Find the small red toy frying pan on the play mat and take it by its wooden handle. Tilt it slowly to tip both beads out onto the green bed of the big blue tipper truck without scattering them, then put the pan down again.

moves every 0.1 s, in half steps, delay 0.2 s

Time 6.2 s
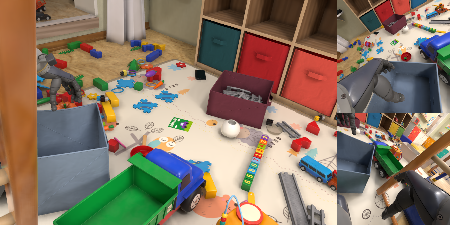C532 R373638395512599510599489488096t515488623i521606624m504606625r487607622l472604602e286645400 L428634469513598483440494420075t515498624i521408625m504407625r488408622l472404606e346625427

L574504566524514475500t500487500i500506500m500504500
L575506568522514477500t500502499i500498499
L577510569522514477500i500499500m500501500
L578512568521516478500
L577516566520516481500i500501500
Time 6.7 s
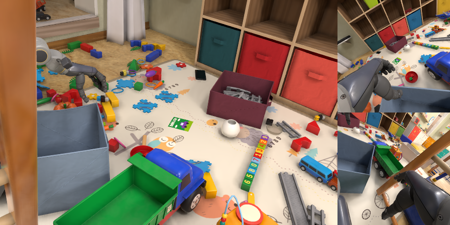C532 R373638396512599510599489488096t515488623i521606624m504606625r487607622l472604602e285645400 L449634487532595501432524431064t515490624i521411626m504411625r488411622l473410608e355636441

L575522568520516481500
L576528565519516482500
L576532565517516486500
L574538566517518489500
L573542564515518490500
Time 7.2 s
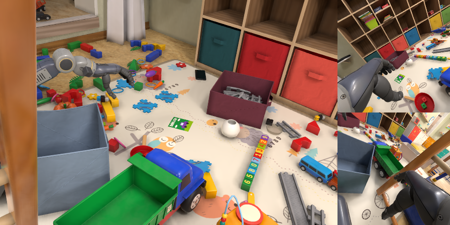C532 R373638396512599510599489488096t515488623i521606624m504606625r487607622l472604602e285645400 L471639506547588511428546448067t515494624i521412626m504412625r488411622l473410608e366641455

L569552560513516494500
L565560558512516498500
L558570553507518502500
L550580549502518506500
L539590538497516513500e561478541
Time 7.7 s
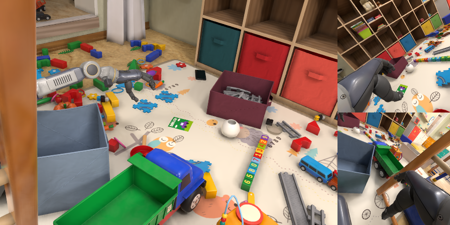C532 R374638396512599510599489488096t515488623i521606624m504606625r487607622l472604602e285645400 L489653523552585514422553466067t515494624i521412626m504412625r488411622l473410608e382639465

L528596529495514517500
L518594516491512518500
L505590509490510519500
L500572503490508516500
L496554501492506512500
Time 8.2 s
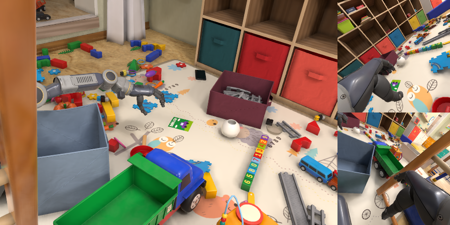C532 R374638396512599510599489488096t515488623i521606624m504606625r487607622l472604602e285645400 L497678530540592503412539474067t515494624i521412626m504412625r488411622l473410608e395634477

L497532500
hold
L501502502500500500500
hold
L498502501t500501500m500499500
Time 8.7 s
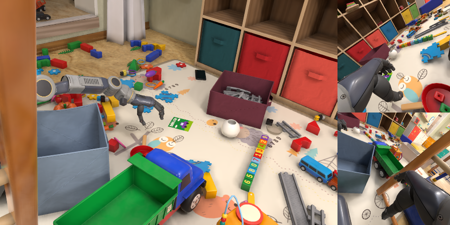C532 R373638396512599510599489488096t515488623i521606624m504606625r487607622l472604602e285645400 L496688530533594497408532476067t515494624i521412626m504412625r488411622l473410608e397632480

L494512499498500504500
L489526496495500509500
L485540494493502513500
L479550494491502515500
L477558490491502515500
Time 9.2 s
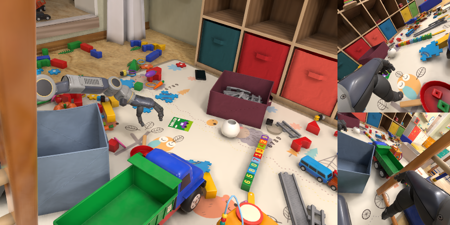C532 R374638396512599510599489488096t515488623i521606624m504606625r487607622l472604602e285645400 L494692529528596494407526475068t515495624i521412626m504411625r488411622l473410608e398632481

L475564492493502513500
L478560492496502511500
L482554494496502508500
L486546496
L490540498498500501500
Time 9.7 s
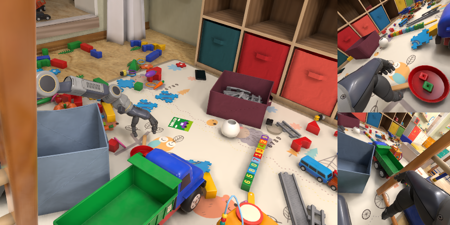C532 R374638396512599510599489488096t515488623i521606624m504606625r487607622l472604602e285645400 L487707527516598488404513476068t515495624i521412626m504411625r488411622l473410608e399630486

L493536498
L496532501
L498528501
L501520502
L501514502
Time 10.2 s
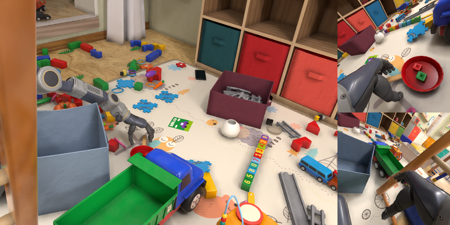C532 R374638396512599510599489488096t515488623i521606624m504606625r487607622l472604602e285645400 L484717525515598487404511476068t515495624i521412626m504411625r488411622l473410608e400628491

hold
hold
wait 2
Lt501495500i500504500m500505500r500504500l500502501
Lt503479500i500512500m500510500r499511500
Lt502480502i503506502m498506503r497509502
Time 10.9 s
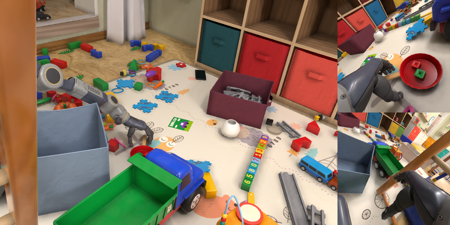C532 R374638396512599510599489488096t515488623i521606624m504606625r487607622l472604602e285645400 L484718525515598487404511476067t515494624i521413626m504412625r488412622l473410609e400628492

Lt501482501i502506502m499507502r497510501
Lt502482499i501507501m499509501r499510500
Lt502483498i499511500m500511499r501511499
Li499511499m501511498r501510499
Lt501493499i499511499m501511498r501510499
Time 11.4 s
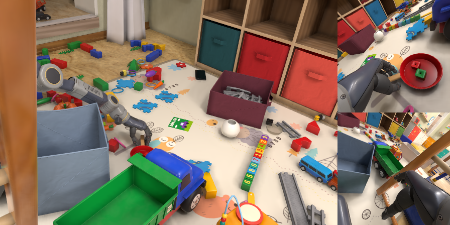C532 R374638396512599510599489488096t515488623i521606624m504606625r487607622l472604602e285645400 L484718525515598487404511476022t519463624i523427627m503427627r485428622l472412609e400628492

Lt500489496i499511498m501510498r501510498
Lt499487495i499512497m500510498r501510497
Lt497485494i499512496m500510497r501511497
L505506503500500500500t496481493i500512497m501511496r501510497
Lt495477491m501511496
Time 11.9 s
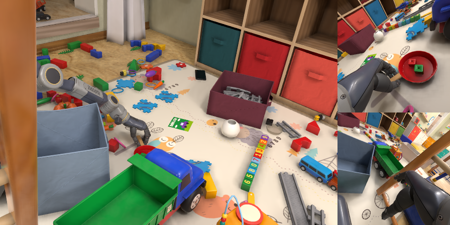C532 R374638396512599510599489488096t515488623i521606624m504606625r487607622l472604602e285645400 L484718525514598487404511476012t520463625i521435626m503437626r487440621l472412609e400628492

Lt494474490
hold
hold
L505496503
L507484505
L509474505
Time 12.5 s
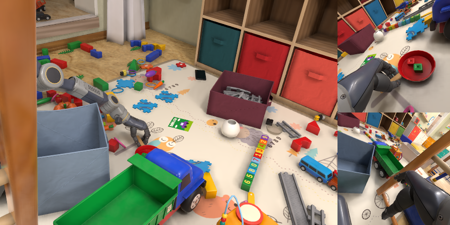C532 R374638396512599510599489488096t515488623i521606624m504606625r487607622l472604602e285645400 L484717525514598486404511476012t520463625i522435627m503439626r487442621l472412609e400628492

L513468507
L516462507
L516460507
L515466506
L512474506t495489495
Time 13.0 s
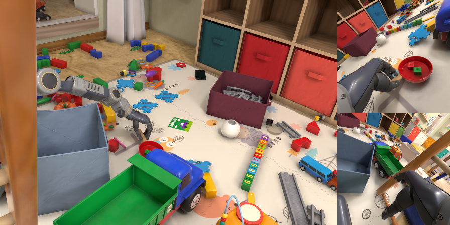C532 R374638396512599510599489488096t515488623i521606624m504606625r487607622l472604602e285645400 L487708527514598487404511476010t517462625i523437626m503438626r487443620l472412609e399630487

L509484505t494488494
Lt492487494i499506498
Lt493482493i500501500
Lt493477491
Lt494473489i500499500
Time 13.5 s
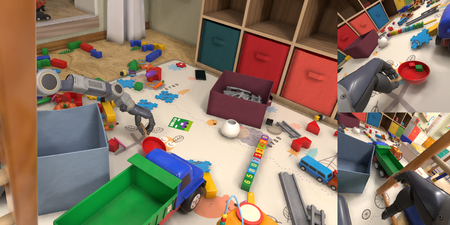C532 R374638396512599510599489488096t515488623i521606624m504606625r487607622l472604602e285645400 L489704527514598487404511476009t515464625i522442625m503439626r487444619l472412609e400630486

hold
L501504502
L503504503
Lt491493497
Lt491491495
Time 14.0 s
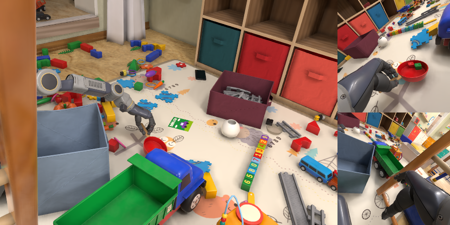C532 R374638396512599510599489488096t515488623i521606624m504606625r487607622l472604602e285645400 L489704528514598487404511476007t515459624i522439626m502436627r487442620l472412609e400629487

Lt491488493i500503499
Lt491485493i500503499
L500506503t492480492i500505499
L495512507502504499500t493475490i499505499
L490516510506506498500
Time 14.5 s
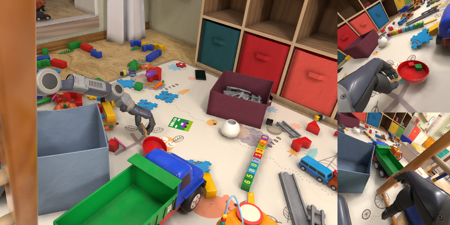C532 R374638396512599510599489488096t515488623i521606624m504606625r487607622l472604602e285645400 L489704528514598487404511476008t513463624i522443625m503438626r487444620l472412609e400629487

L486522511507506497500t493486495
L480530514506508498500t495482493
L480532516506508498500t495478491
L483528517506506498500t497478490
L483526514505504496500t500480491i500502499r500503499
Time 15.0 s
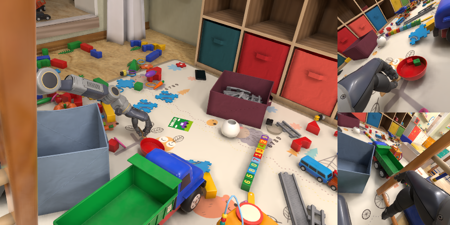C532 R374638396512599510599489488096t515488623i521606624m504606625r487607622l472604602e285645400 L484710531516598491403514483002t508458623i521446624m503436627r487446619l472412609e399630490

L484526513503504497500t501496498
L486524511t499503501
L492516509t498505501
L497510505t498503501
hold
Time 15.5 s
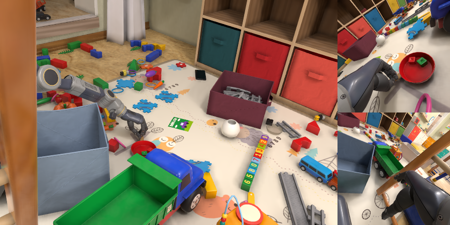C532 R373638396512599510599489488096t515488623i521606624m504606625r487607622l472604602e285645400 L480715534517598493402516486000t506453621i521448623m504443625r487449618l472412609e398630494

Lt499500500
Lt504505502i500494502m500498501r500493503l500507501
L504502502t509519503i500485502m500492500r500489503l501517501
L504498502t507525503i499482502m500481501r499482503l500507500
L501494502t505529501i499479501m500475500r500474501l501493499
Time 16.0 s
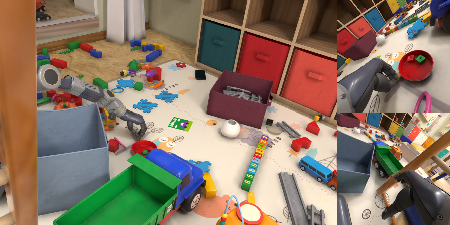C532 R374638396512599510599489488096t515488623i521606624m504606625r487607622l472604602e285645400 L480715534517598493402516486005t510461623i522441625m504441624r487443620l472420611e397630494

L503492503500498500500t502527500i500475500m501474500r500471501l501486499
L504492502498496501500r501480500l501490499
L504494502500494503500m500492500
L503498503500492503500l500496499
L504498502500492503500
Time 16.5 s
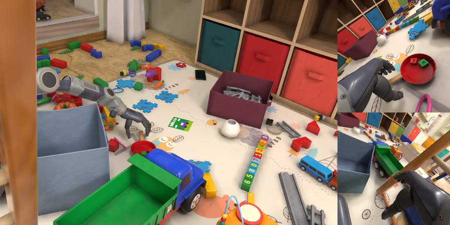C532 R374638396512599510599489488096t515488623i521606624m504606625r487607622l472604602e285645400 L480712534516598493403515483072t515496624i521410625m504410625r488409622l473410609e397631490

L506500501498492504500
L504500502498492504500
L504500502498490504500
L504502502498490504500
L504504502500492503500
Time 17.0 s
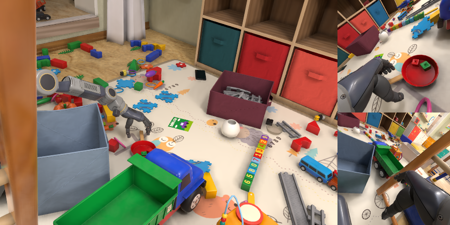C532 R374638396512599510599489488096t515488623i521606624m504606625r487607622l472604602e285645400 L480711534513599493404511476073t515497624i521410625m504409625r488409622l473407608e397631489

L504504502500492503500
L504506502498492504500
L504506502498492504500
L503508500500492503500
L503508500500494503500
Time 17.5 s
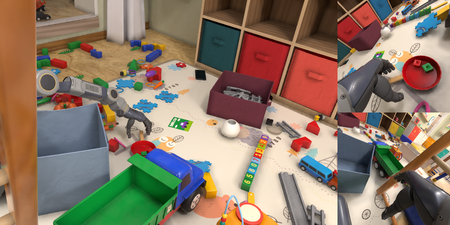C532 R374638396512599510599489488096t515488623i521606624m504606625r487607622l472604602e285645400 L481712534509599492406506467073t515497624i521410625m504409625r488409622l473407608e398631488

L504510502498496501500
L503510503498496501500
L501514502
L504514502500498500500
L503518500
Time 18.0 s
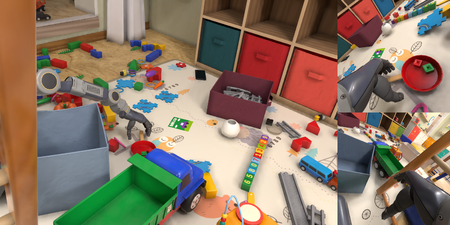C532 R374638396512599510599489488096t515488623i521606624m504606625r487607622l472604602e285645400 L481714534508599492407504463073t515497624i521410625m504409625r488409622l473407608e399630488

L501518502
L501518502
L503516503
L503516503
L503516503
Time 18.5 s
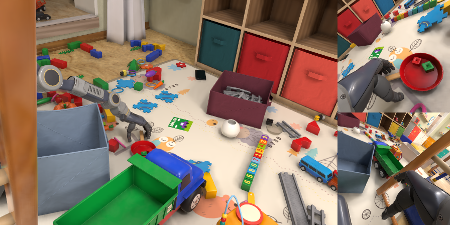C532 R374638396512599510599489488096t515488623i521606624m504606625r487607622l472604602e285645400 L481718533508599492407504462073t515497624i521410625m504409625r488409622l473407608e400628492

L503512503
hold
L504506502500500500500
hold
Lt500496500i500502500m500502500r500502500
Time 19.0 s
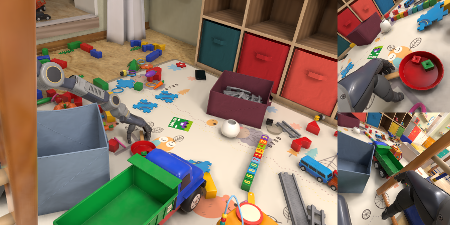C532 R374638396512599510599489488096t515488623i521606624m504606625r487607622l472604602e285645400 L481719533508599492408504462073t515497624i521410625m504409625r488409622l473407608e401627494

Lt502481500i500513500m500510500r499513500
Lt502479502i502506502m499506503r497509502
Lt502480501i502506502m499507502r497511500
Lt502481499i501507501m499508501r499510500
Lt502480498i500511500m500510500r500511499
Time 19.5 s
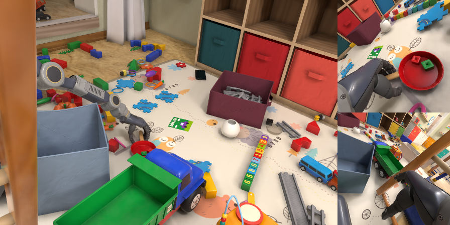C532 R374638396512599510599489488096t515488623i521606624m504606625r487607622l472604602e285645400 L481719533508599492408504462045t517477626i523417627m503417627r485419623l472407608e401627494

Li499511500m500510500r501510500
Li499510499m501510499r501510499
Lt501490497i499510499m501510499r501510499
Lt499492497i499511498m501510498r501511498
Lt498493497i500511498m500510498r501511497
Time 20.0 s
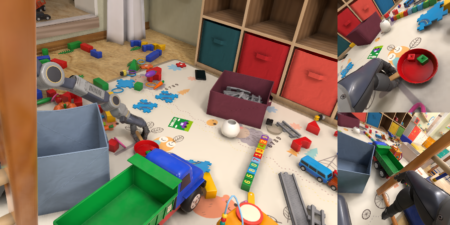C532 R374638396512599510599489488096t515488623i521606624m504606625r487607622l472604602e285645400 L481719533508599492407504462013t519460625i522432627m504433626r486434622l472407608e401627494

Lt497495497i500512497m500510497r501510497
Lt497497498i500511497m500510497r501509497
Lt497497497i499511496r501506499
hold
hold
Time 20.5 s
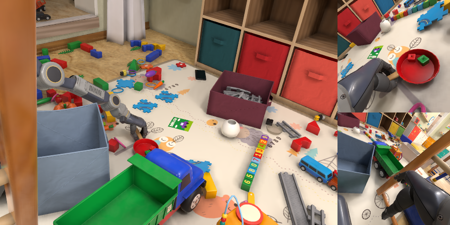C532 R374638396512599510599489488096t515488623i521606624m504606625r487607622l472604602e285645400 L481719533508599492408504462000t516457622i522444624m504448623r488450618l472407608e401627494

L505506503
hold
L504506505
hold
hold
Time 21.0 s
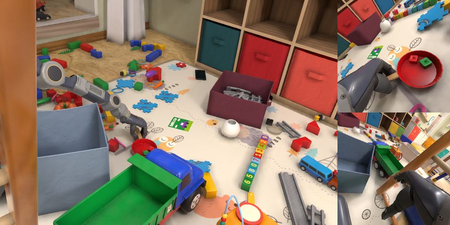C532 R374638396512599510599489488096t515488623i521606624m504606625r487607622l472604602e285645400 L481720533508599492408504462000t515457621i522446623m504449622r488451618l472407608e401627495

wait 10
Lt500499502i500503499
Lt500500501i500501500
Lt500500499i500499500m500499500r500499500l500499500
Lt500501498i500498500m500497500r500498500l500498499
L505504503501500502500t500503499i500496500m500496500r500496500l500497499
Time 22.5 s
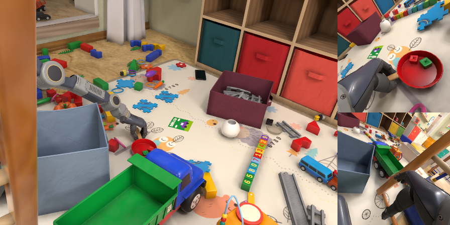C532 R374638396512599510599489488096t515488623i521606624m504606625r487607622l472604602e285645400 L481720534508599492408504462000t514459623i522446624m504449622r488450618l472407608e401627495

Lt500504500i500495500m500495500r500496500
L504502505t500517502i500485501m500487501r499481502l500492496
Lt501519502i500486501m500486502r499482503l500496498
L503504503501500502500t501514502m500486503r500484502l500499499
L504504502i499496501r500492501l500501501
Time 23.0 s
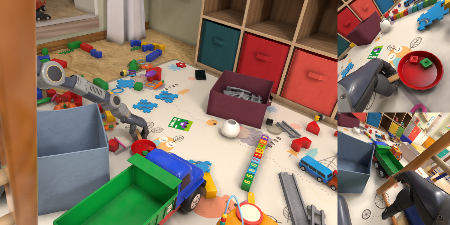C532 R374638396512599510599489488096t515488623i521606624m504606625r487607622l472604602e285645400 L481719534507599493408503462025t515473623i522431624m504435623r488433620l472402606e401627495

Lr500497500l500502501
L503502503498500501500l500503501
Lm500499500l500505502
Ll500506502
Ll500506501
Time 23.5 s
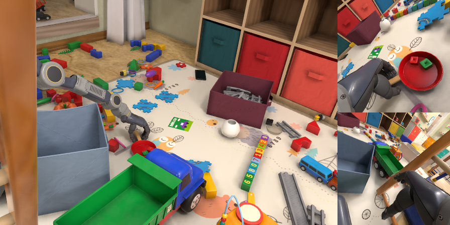C532 R374638396512599510599489488096t515488623i521606624m504606625r487607622l472604602e285645400 L481719534505600492408502462037t515479624i521427625m504427625r488426621l473407608e401627494

Ll500506501
Ll500505500
Ll499503500
Ll499504500
Ll500506500
L504502502l501506500
Ll501505500
hold
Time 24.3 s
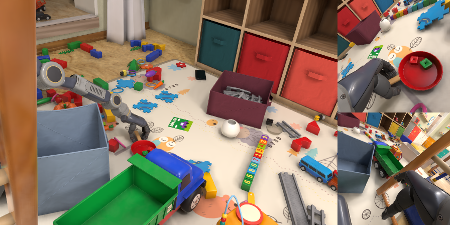C532 R374638396512599510599489488096t515488623i521606624m504606625r487607622l472604602e285645400 L481719534505600492408502462037t515479624i521427625m504427625r488427621l472421609e401627494

Ll500501500
L504504505
hold
Lt501493500i500507500m500507500r500507500
Lt501485501i501506501m500508501r498508501
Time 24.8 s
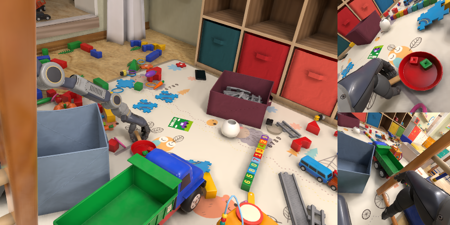C532 R374638396512599510599489488096t515488623i521606624m504606625r487607622l472604602e285645400 L481718534505600492408502462037t515479624i521427625m504427625r488427621l473425609e401627494

Lt501485500i501506501m500508500r499508500
Lt501484499i500507500m500509499r500509499
Lt502486498i500509499m500510498r501509498
Lt502479494i499510498m500510497r501509498
Lt501476492i499511497m501512495r501509498
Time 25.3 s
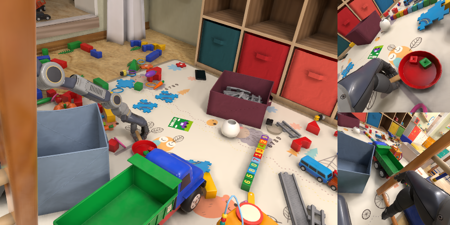C532 R374638396512599510599489488096t515488623i521606624m504606625r487607622l472604602e285645400 L481718534505600492408502462014t517465626i522436626m504437626r487438621l472425609e401627494

Lt499475491m501512494r500509498
Lt497475491m501511495r501510497
Lt494474490i500511497r501511496
Lt493473490r502512494
hold
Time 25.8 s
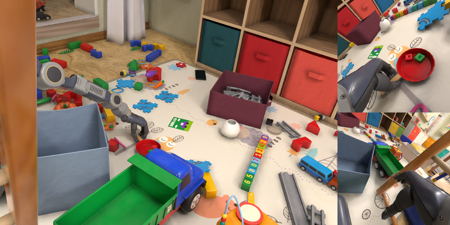C532 R374638396512599510599489488096t515488623i521606624m504606625r487607622l472604602e285645400 L481718534505600492407502462012t519465626i521436627m504440625r487445621l472425609e401627494

hold
L505496503t491487495r502506497
L507484505t490486493r503509495
L509474505503500500500t488484492r503511494
L513466507t489477490r502511494
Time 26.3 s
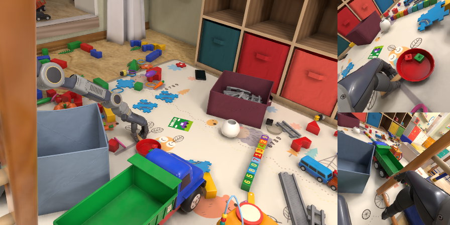C532 R374638396512599510599489488096t515488623i521606624m504606625r487607622l472604602e285645400 L482716534505600492408502462013t518468626i522439626m504443624r488447619l472425609e401628492

L515460509t491467486r500511495
L515460509t492468486
L516464507
L513470507
L509482505
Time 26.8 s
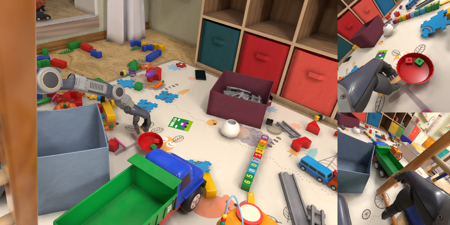C532 R374638396512599510599489488096t515488623i521606624m504606625r487607622l472604602e285645400 L485706536505600493407502462013t514470625i522440626m504444624r488449618l472425609e401629488

hold
hold
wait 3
L500500500
L499498498
hold
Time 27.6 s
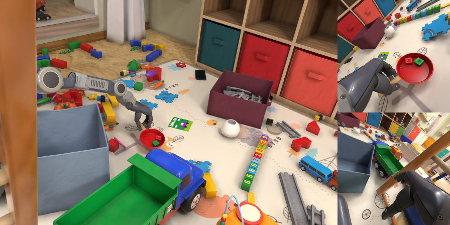C532 R374638396512599510599489488096t515488623i521606624m504606625r487607622l472604602e285645400 L486704536505600493407502462013t514470625i522439626m504444624r488449618l472425609e401628488

L501500502499500498500
hold
hold
L504480502500502500500
L506460501500504500500
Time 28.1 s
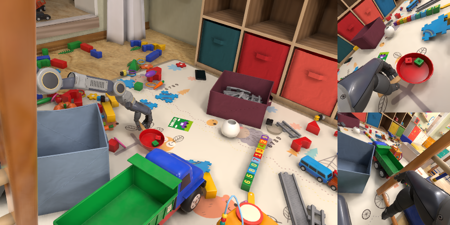C532 R374638396512599510599489488096t515488623i521606624m504606625r487607622l472604602e285645400 L486704536505600493407502462013t514470625i522439626m504444624r488449618l472425609e401629488

L507444499499508498500
L505434496497510500500
L507420492498512501500
L506410485498514501500
L507406474497518500500
